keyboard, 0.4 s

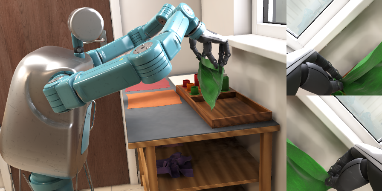R 250 223 1087, 15 99 2, 98 -16 15, 0, tips 16 37 124, 21 50 125, 6 50 125. L 222 223 1279, 15 99 2, -98 15 -15, 0, tips 15 -38 124, 21 -52 126, 2 -50 124. Base. Camera 442, -2 28 96, 100 9 0

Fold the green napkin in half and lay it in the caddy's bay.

R> a16 r29 s3 l3 L> a15 r30 s3 l3
